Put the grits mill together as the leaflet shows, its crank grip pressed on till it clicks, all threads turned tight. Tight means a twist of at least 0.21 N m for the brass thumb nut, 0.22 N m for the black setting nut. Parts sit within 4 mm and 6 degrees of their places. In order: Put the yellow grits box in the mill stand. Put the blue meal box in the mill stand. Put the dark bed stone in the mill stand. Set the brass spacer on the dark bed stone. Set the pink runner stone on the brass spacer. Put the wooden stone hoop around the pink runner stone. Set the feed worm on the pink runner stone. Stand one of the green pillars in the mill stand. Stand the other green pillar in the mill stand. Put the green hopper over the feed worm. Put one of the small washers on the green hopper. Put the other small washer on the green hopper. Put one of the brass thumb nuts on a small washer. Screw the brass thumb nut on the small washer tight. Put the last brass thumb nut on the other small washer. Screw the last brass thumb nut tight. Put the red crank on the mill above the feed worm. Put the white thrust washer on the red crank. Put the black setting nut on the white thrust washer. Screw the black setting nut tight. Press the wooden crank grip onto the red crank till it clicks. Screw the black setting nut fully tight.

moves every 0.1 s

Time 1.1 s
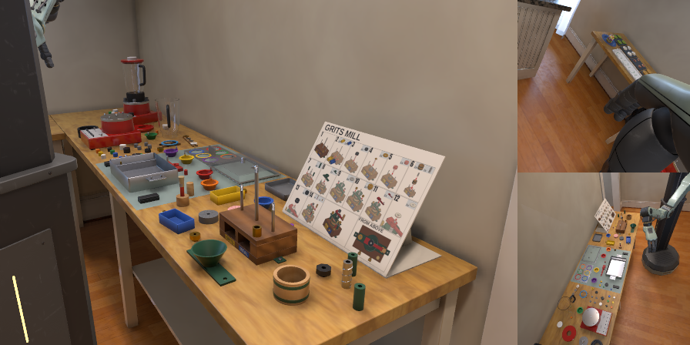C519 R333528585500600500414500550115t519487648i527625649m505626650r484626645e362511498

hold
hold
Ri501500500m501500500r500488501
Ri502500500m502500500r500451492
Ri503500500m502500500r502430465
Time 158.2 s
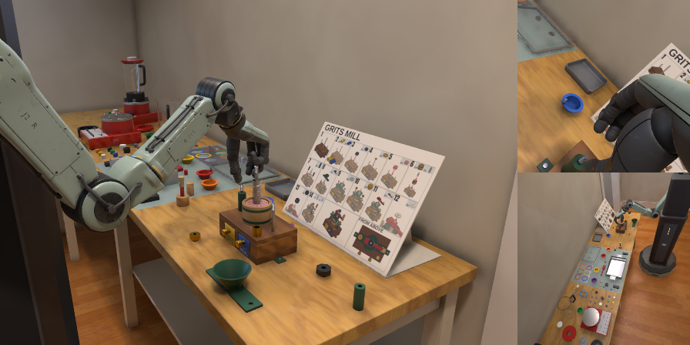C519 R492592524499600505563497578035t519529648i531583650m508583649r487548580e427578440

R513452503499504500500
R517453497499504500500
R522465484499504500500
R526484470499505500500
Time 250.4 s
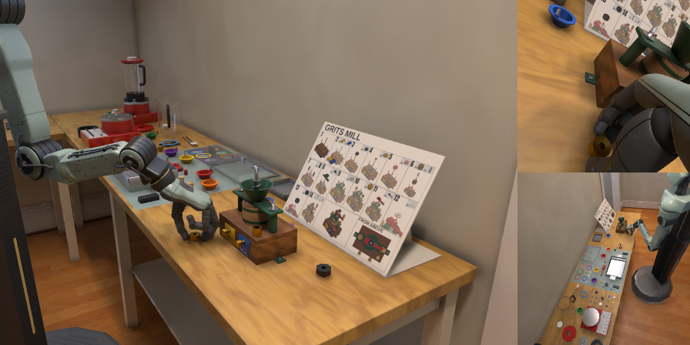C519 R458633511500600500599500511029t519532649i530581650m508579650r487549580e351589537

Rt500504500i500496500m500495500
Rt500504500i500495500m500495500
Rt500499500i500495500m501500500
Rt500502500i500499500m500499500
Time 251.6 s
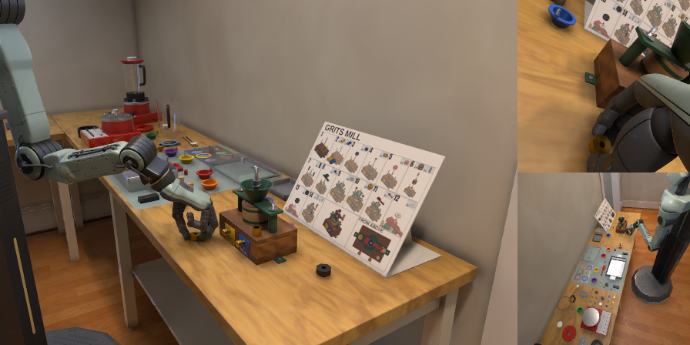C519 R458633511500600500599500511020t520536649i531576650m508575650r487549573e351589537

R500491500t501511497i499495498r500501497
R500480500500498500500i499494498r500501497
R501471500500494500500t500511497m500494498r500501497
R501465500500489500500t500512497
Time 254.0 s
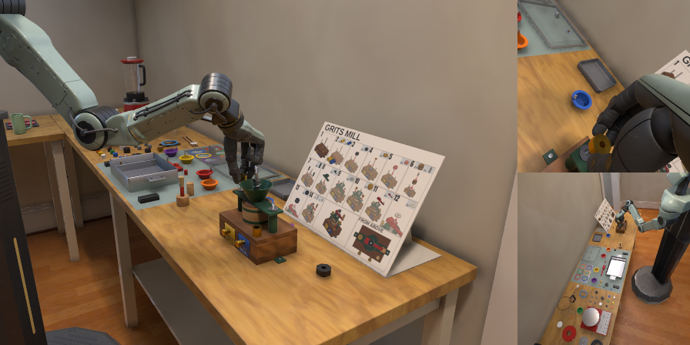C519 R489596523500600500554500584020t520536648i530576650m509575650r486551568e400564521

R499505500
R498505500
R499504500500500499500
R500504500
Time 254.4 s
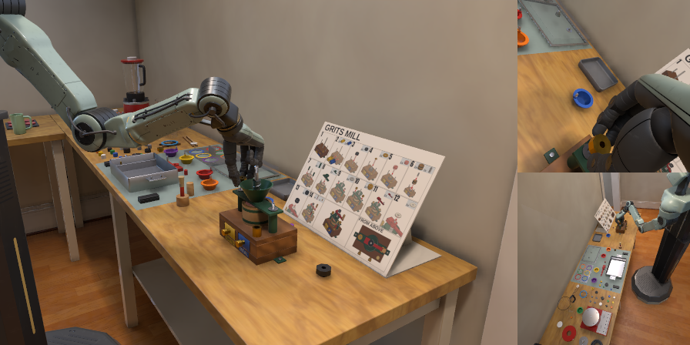C519 R489598523501600500554500584020t520536648i530576650m509575650r486551568e399565522

R500505500
R499505500
R499505500
R500504500
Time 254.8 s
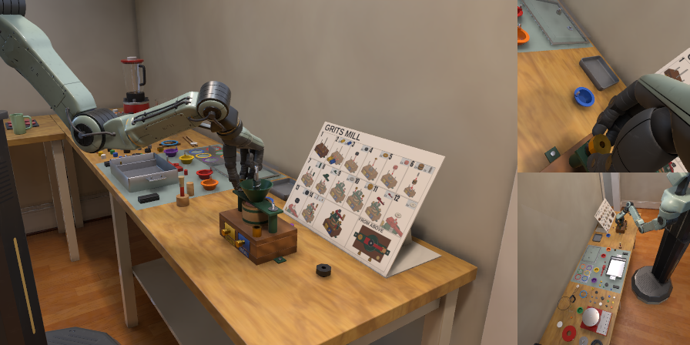C519 R489600523501600500554500584020t520536648i530576650m509575650r486551568e398566522

hold
hold
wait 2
R499500500500504500500
R499500500500509500500
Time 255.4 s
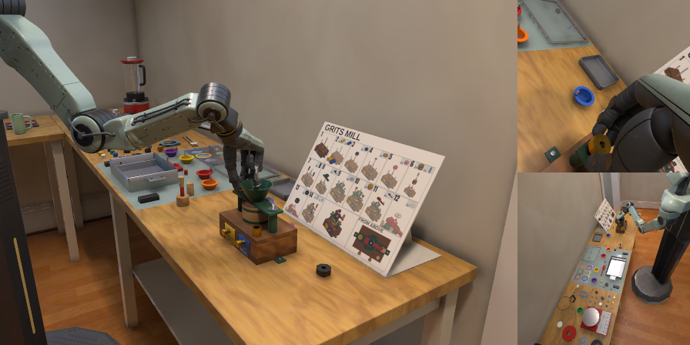C519 R489601523501600500556500583020t519536648i530576650m509575650r486551568e397566522

R500500500500513500500
R500500500500516500500
R499500500500518500500
R500500501500519500500
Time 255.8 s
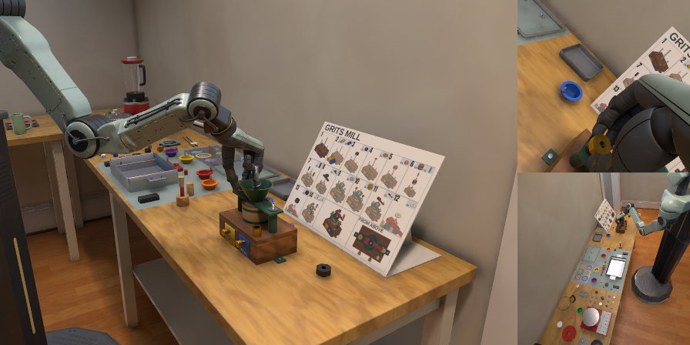C519 R489601523501600500573499568020t519536648i530576650m509575650r486551568e392571525

R500500501500519500500
R500500501500519500500
R500500500500519500500
R500500500499517500500
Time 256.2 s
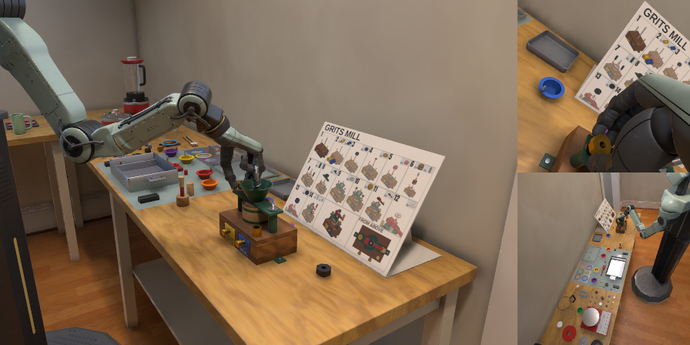C519 R489601523501600500590500544020t519536648i530576650m509575650r486551568e387575528

R500500501499513500500
R500500500500509500500t502509498i500496499m499495498
R500500500500505500500t501503499i500499499m500498499
Rt500499500i500501500m500501500
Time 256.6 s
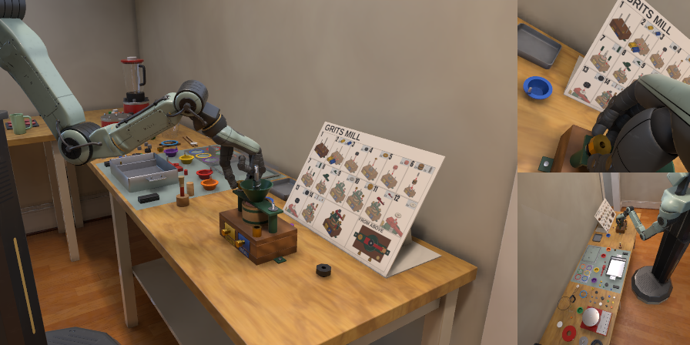C519 R489601523500600499595500530021t519536649i531576650m508575650r486551568e385577530

R500500501498498499500
R500500501497494498500i500501500m500501500
R499501501495489498500t500499500i500501500m500501500
R499501501494486497500t500498500i500503500m500503500
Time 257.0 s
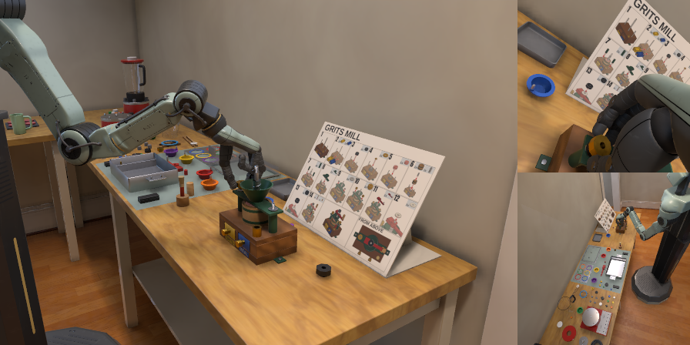C519 R489601523503600495592499538024t519534649i531577649m508576650r486551568e384577530

R500500502494485497500t500494500i500507500m500508500r500499503
R499500502494485497500m500507500r501498507
R499500501495487497500t501497500i500503500r501497508
R499500500496489498500r500499507
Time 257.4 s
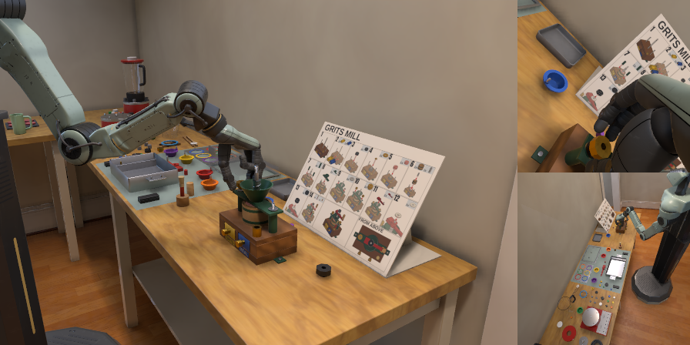C519 R489601524510599487582499557036t519529649i531584650m508584650r487549574e385577530

R500500500496492498500r500500505
R500500501497494499500r500500503
R503500505
R506499508r500500501
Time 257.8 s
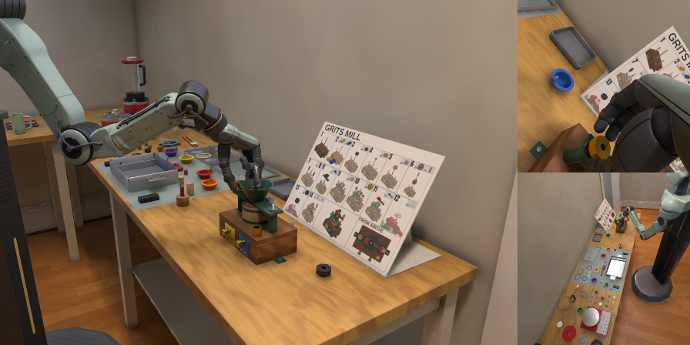C519 R489601524513598484576500565036t519528649i531583649m508584650r487548579e385576530

R504500508
R501500507
R499500508t501505500
R500500509
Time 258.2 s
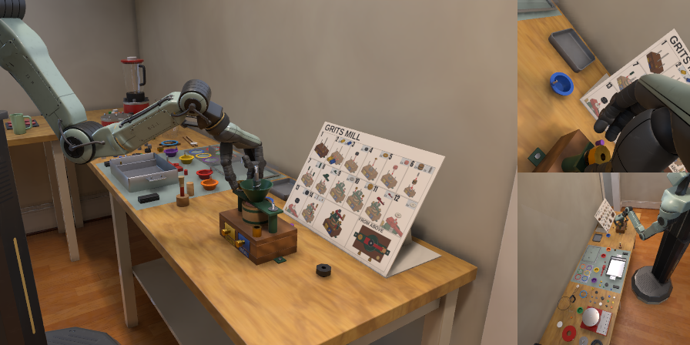C519 R490601527513598484576501565042t518523649i531583649m508584650r487549580e386576531

R502500510t503508499
R504500509t503511499
R506500508t502513498
R508500507t500514498
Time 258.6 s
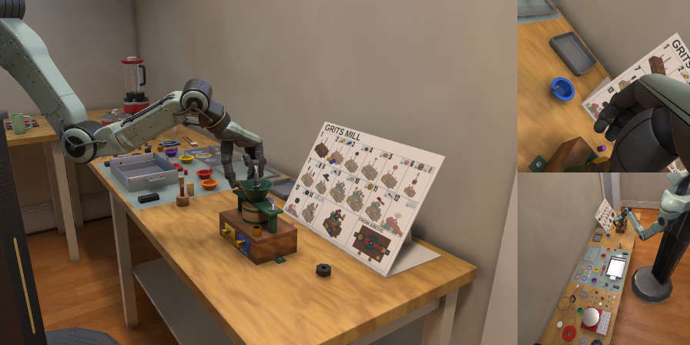C519 R491601530512598484576501565042t523522650i531583649m508584650r487549580e386576533

R509501505t498514497
R510500502t496512498
R510499499t494506498
R509499497t493502499
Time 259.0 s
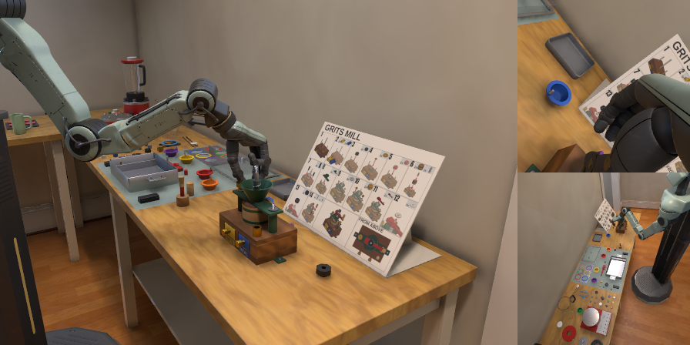C519 R494601532512598484576501565028t524537647i531583649m508584650r487549580e389575533

R507500495t493498500
R506500494t494495501
R505500492t494492502
R504500490t495490502
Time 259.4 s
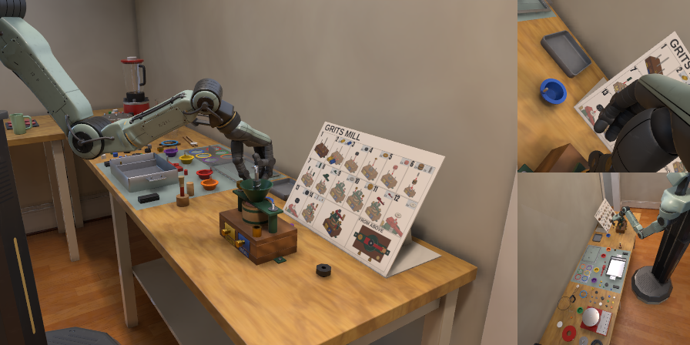C519 R497601531513598484576501565026t520539647i531583649m508584650r487549580e391573532

R502501489t495488502
R499501489t496486502
R497501489t498484503
R495502490t501483503
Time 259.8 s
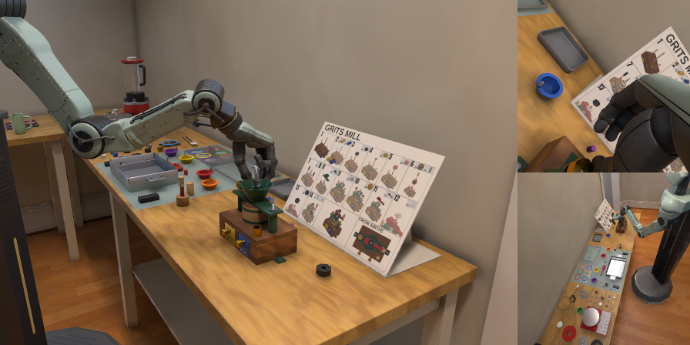C519 R498601527513598484576501565031t514534647i531583649m508584650r487549580e392572531

R493502492t504485502
R492501494t506490501
R491501497t507495501
R491501499t506499500
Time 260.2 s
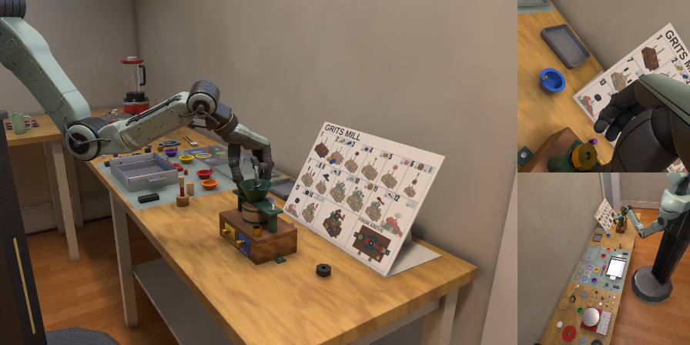C519 R495601524513598484576500565045t518519650i531583649m508584650r487549580e390573530

R492500500t503503500
R493499501t501507499
R493500503t500508499
R494500505t500508499
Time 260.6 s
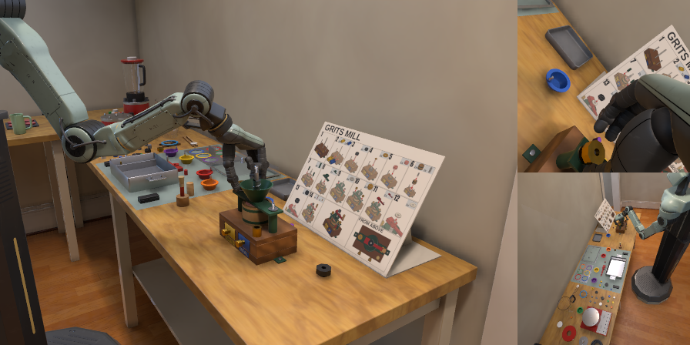C519 R492601525513598484576500565042t519523649i531583649m508584650r487549580e387575530

R495500507t501508499
R497500508t502508499
R499500509t502509499
R501500509t503510499
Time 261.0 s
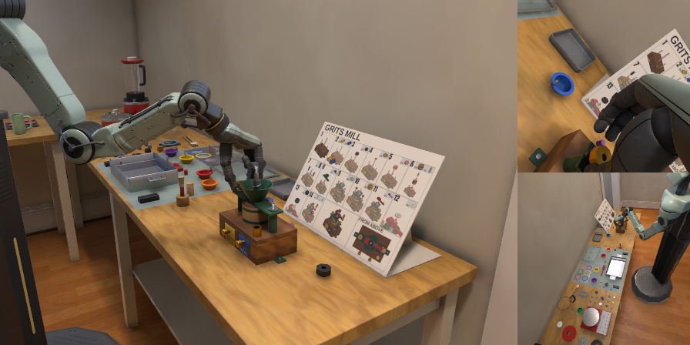C519 R490601527513598484576501565041t518524649i531583649m508584650r487549580e385576532

R503500510
R504500509t502512498
R504500506t500513498
Rt498512498
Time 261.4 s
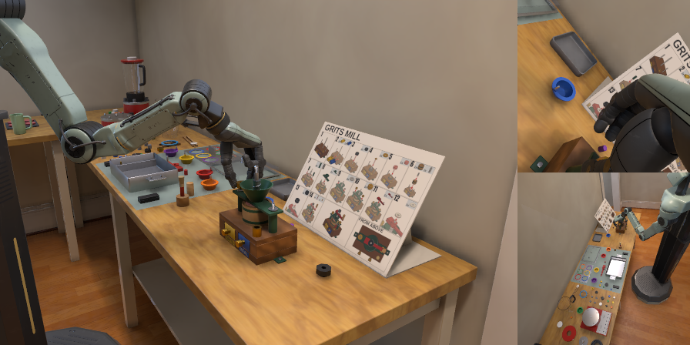C519 R490601531512598484576501565037t523528649i531583649m508584650r487549580e386576533

Rt496510498
hold
R502500499t494503499
R505500501t493502500
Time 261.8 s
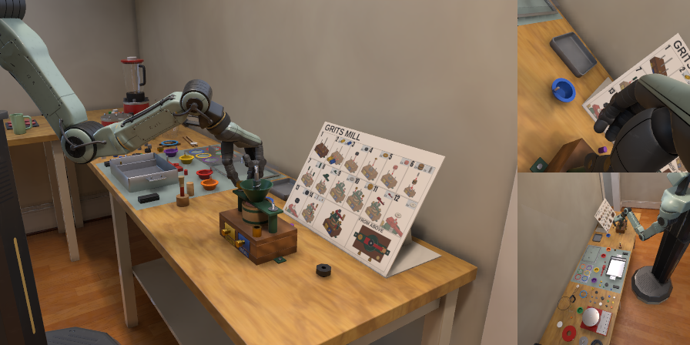C519 R490601531513598484576501565030t524534648i531583649m508584650r487549580e386576533

R508499503t493501500
R510500502t492500500
R510500500t491501499
R510499497t490500499
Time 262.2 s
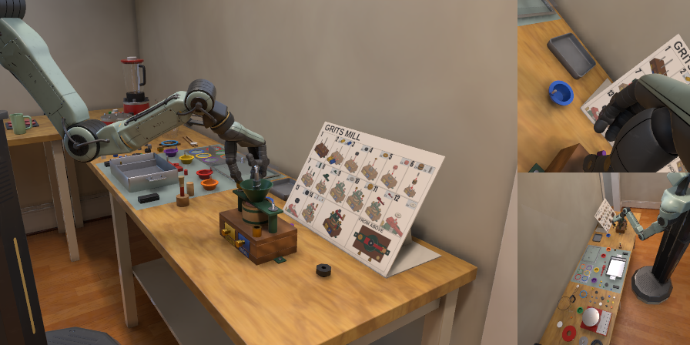C519 R493601533512598484577501564031t524533648i531583649m508584650r487549580e388575533

R510499495500499499500t490498499
R509500493t489495500
R508500491t490493501
R506501489t491490501
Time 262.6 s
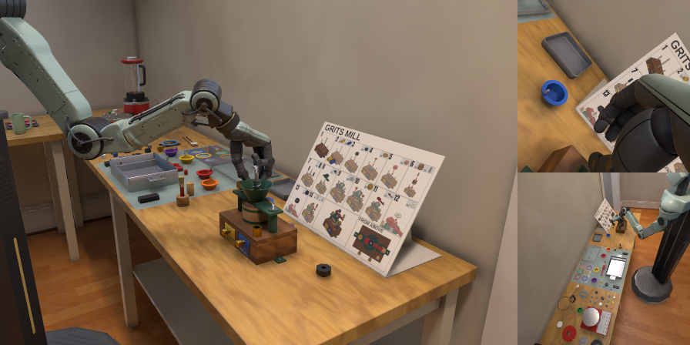C519 R497601532513598484576500565027t518538647i531583649m508584650r487549580e390573533

R503501489t493487501
R500502489t496486502
R498502489t500485502
R496501490t503486502
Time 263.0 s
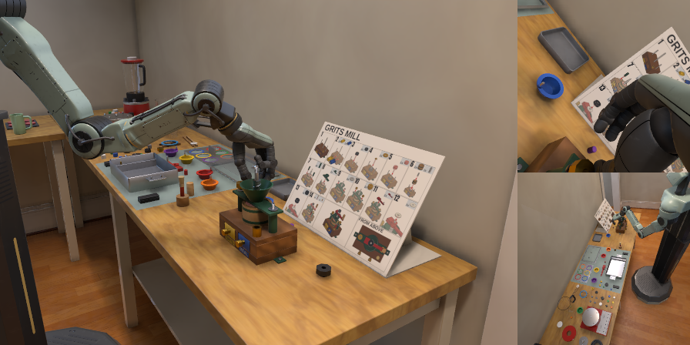C519 R498601528513598484576500565034t510531648i531583649m508584650r487549580e391572531

R495501492t506489502
R494501494t508493501
R493501495t508497501
R493500497t508500501
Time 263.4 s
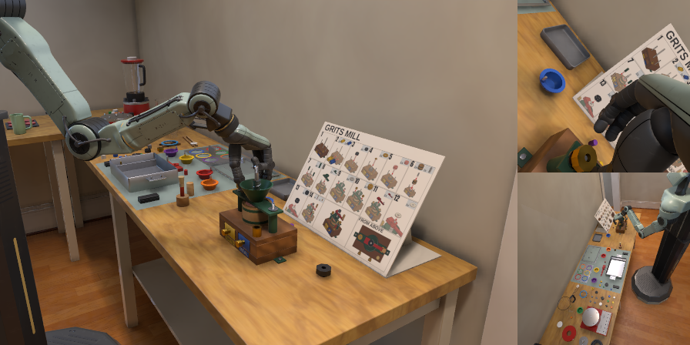C519 R496601525513598484576500565045t516520649i531583649m508584650r487549580e390573530

R492500499t506503500
R492500500t504505500
R493500502t503506499
R493500504t502506499
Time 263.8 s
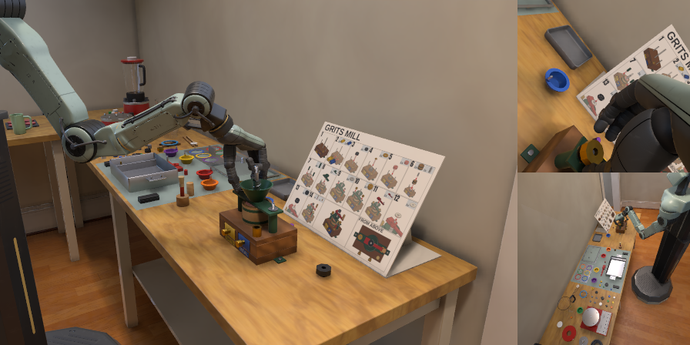C519 R493602524513598484576500565042t520523649i531583649m508584650r487549580e387575530

R494500506t502507499
R495500508t502507499
R497500509t502507500
R499500509t502508499
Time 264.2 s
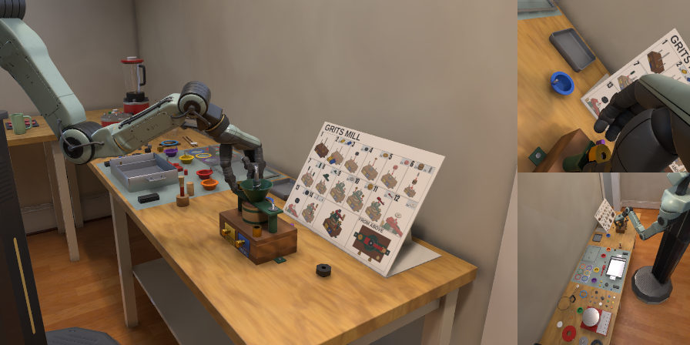C519 R490602527513598484576500565041t520524649i531583649m508584650r487549580e385576531

R501500509t502509499
R504500509t501510499
R506500508t500511499
R507500507t499511498
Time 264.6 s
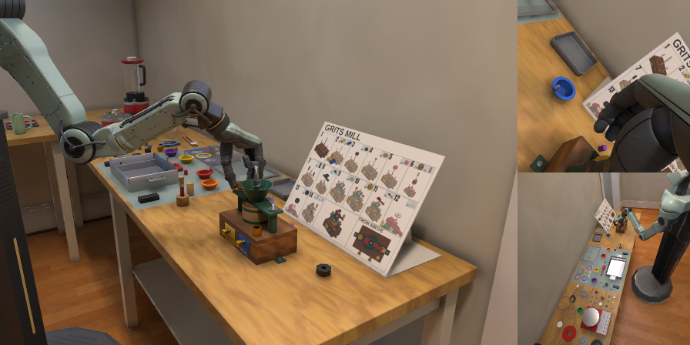C519 R490602530513598484576500565039t524525649i531583649m508584650r487549580e386576533

R509500505t497511498
R510500503t495508498
R510499500t494505499
R509499498t493502499
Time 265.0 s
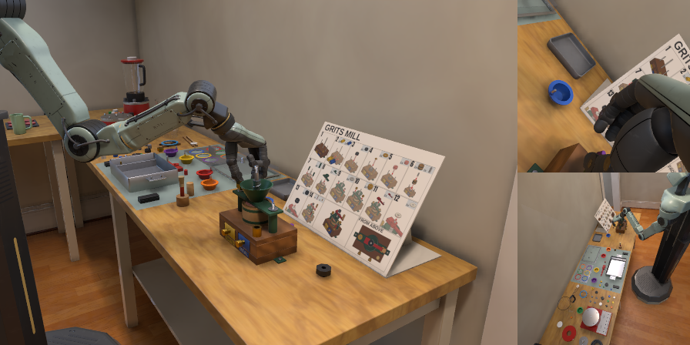C519 R494602532513598485576500565029t524536648i531583649m508584650r487549580e388575533

R509499496t492499500
R508500494t492496501
R507500492t492493501
R506500490t492490501
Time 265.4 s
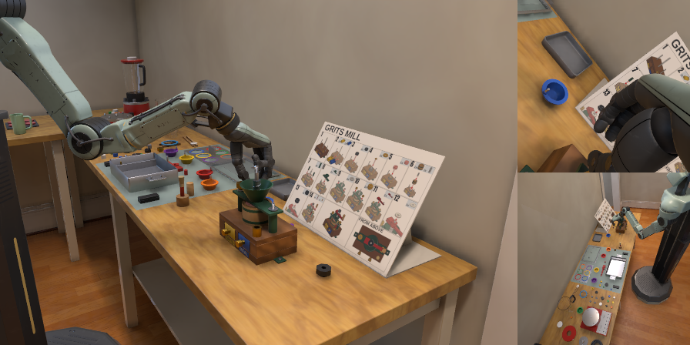C519 R497602531513598485576500565026t520539647i531583649m508584650r487549580e390573533

R503501489t493488501
R500501489t495486502
R498501489t498484502
R496502490t501483503
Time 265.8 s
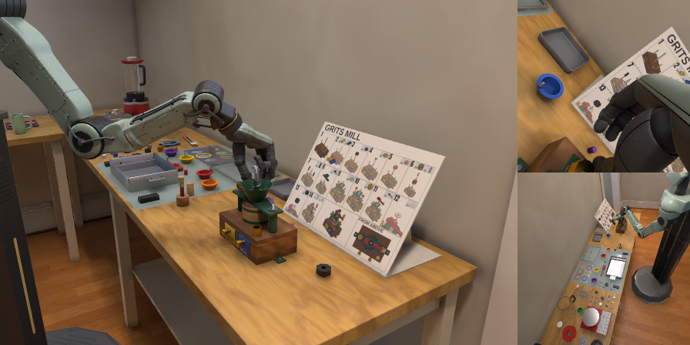C519 R498601528513598484576500565031t512534647i531583649m508584650r487549580e391572531

R494502492t504485502
R493501494t507489502
R493501495t508495501
R492501497t508499501
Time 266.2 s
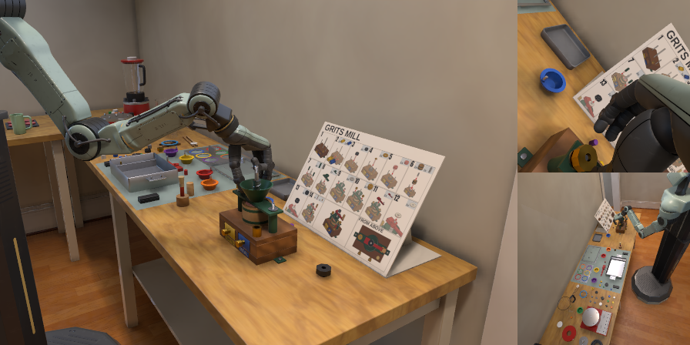C519 R496602525513598484576500565046t517519650i531583649m508584650r487549580e390573530

R492500499t505503500
R493499501t503505499
R493499502t502506499
R493500504t501506499
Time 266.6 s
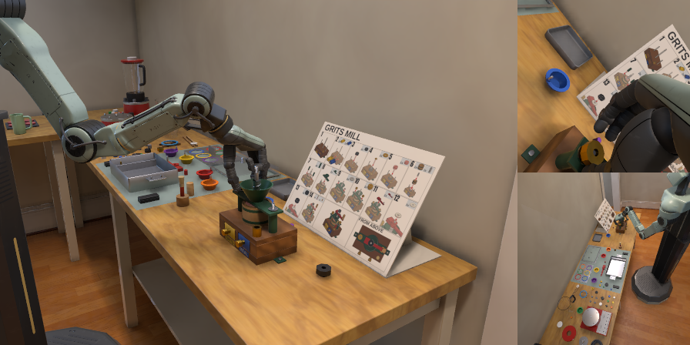C519 R492602524513598484576500565043t520522649i531583649m508584650r487549580e387575530

R494500506t502507499
R496500508t502507499
R498500508t501508499
R500500508t500508499
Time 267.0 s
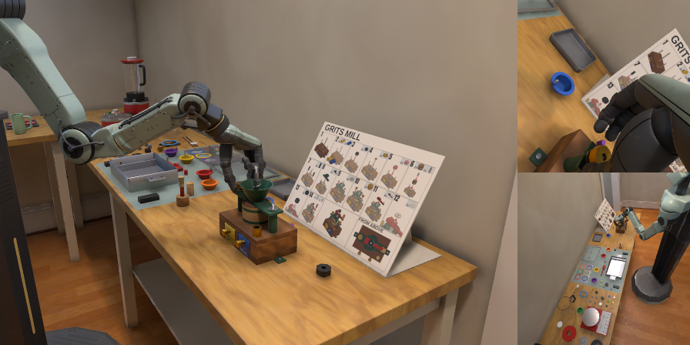C519 R490602527513598484576500565041t521524649i531583649m508584650r487549580e385576531

R502500509t500509499
R504499509t500510499
R506500508t500511499
R508500507t499512499
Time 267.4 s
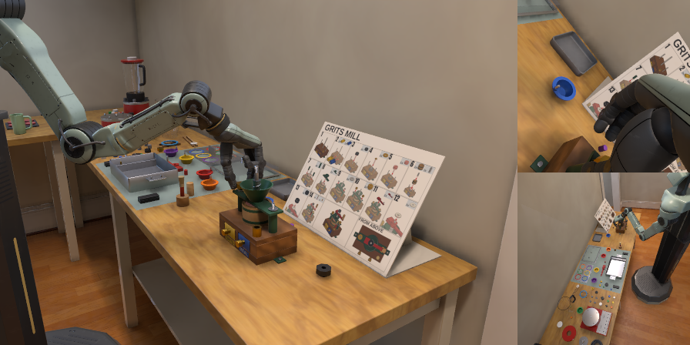C519 R490602530513598484576500565040t523525649i531583649m508584650r487549580e386576533

R509500505t497512498
R510500502t495510498
R510499500t494508498
Rt492505499
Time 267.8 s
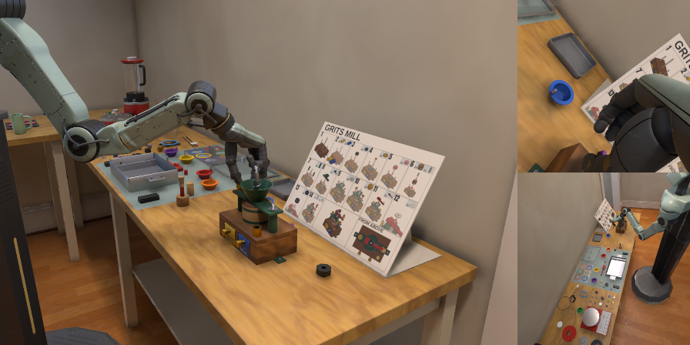C519 R493602533513598485576500565030t525535648i531583649m508584650r487549580e388575533

Rt491501500
Rt492497500
Rt492495500
R502499497t492493501
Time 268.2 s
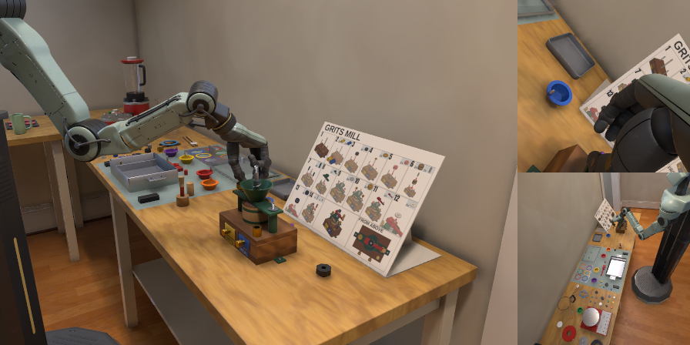C519 R494602533513598485576500565027t521538647i531583649m508584650r487549580e388575533

R505499496t492491501
R507499494t492489501
R508499492t492488501
R507499490t492487501
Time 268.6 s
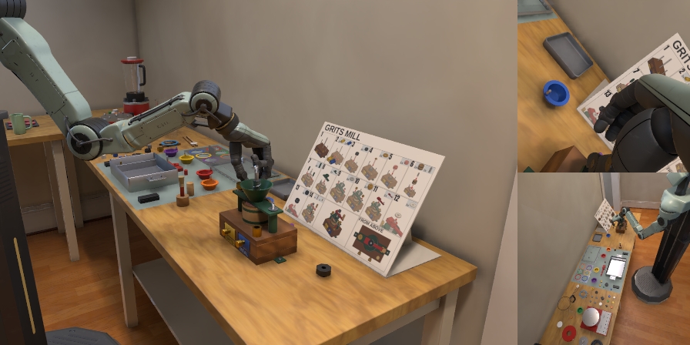C519 R496602532513598485576500565029t521536648i531583649m508584650r487549580e390574533

R505500488t491486501
R502501487t491484501
R500502486t491483501
R498502485t493480502
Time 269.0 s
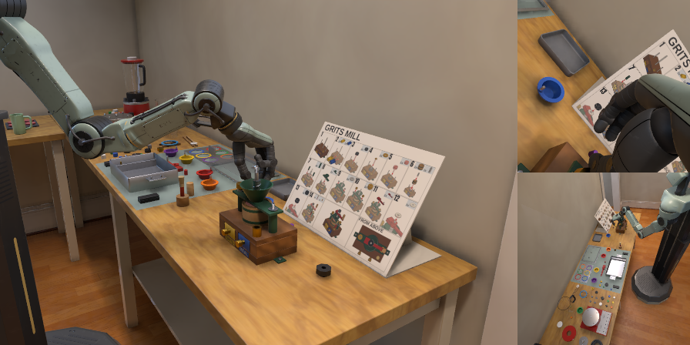C519 R498601530513598485576500565027t518537647i531583649m508584650r487549580e391572532

R496503485t494478502
R493503487t496476502
R492502492t503484501
R493499495t506502501
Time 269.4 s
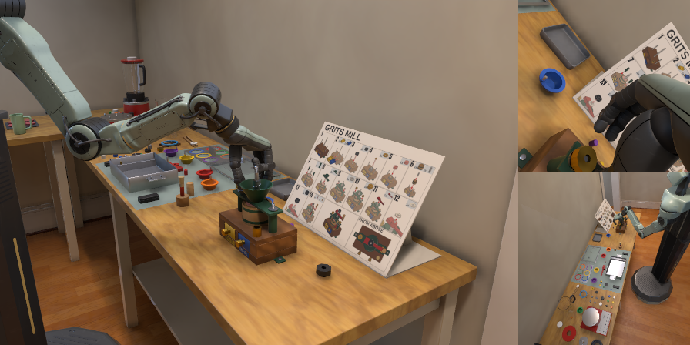C519 R496602525513598485576500565050t512515649i531583649m508584650r487549580e390573530

R493500498t507511500
R493501500t505513500
R493500501
R493499502t503506500
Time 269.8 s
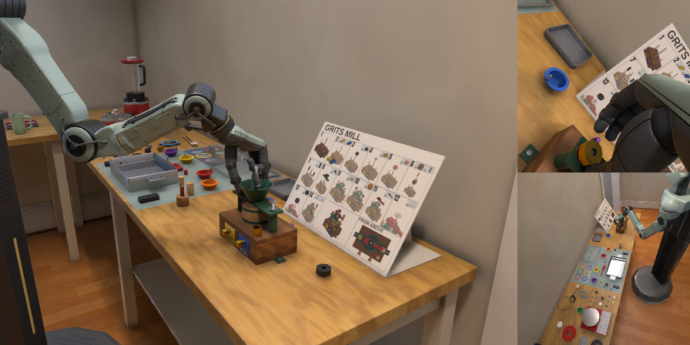C519 R493602524513598484576500565040t517525649i531583649m508584650r487549580e388575530

R493500505t504505499
R493500506t504505499
R491500503t505506499
R491499500t506507499
